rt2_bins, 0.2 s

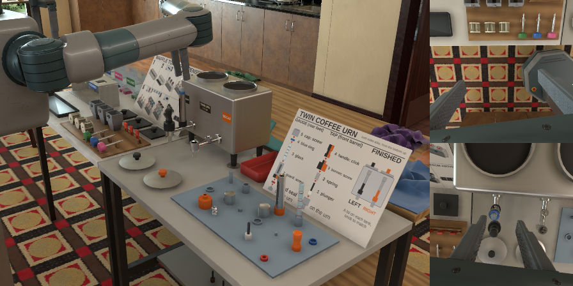R 701 2 321, 14 -2 -99, -20 -98 -1, 53. L 419 473 431, 0 0 -100, 0 -100 0, 128. Base. Camera -402 -1267 790, 65 64 -41, 71 -71 1

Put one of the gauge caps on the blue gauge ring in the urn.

0 116 96 112 130 130 112 150 128 128 128 128 128 128 0 128 128 128
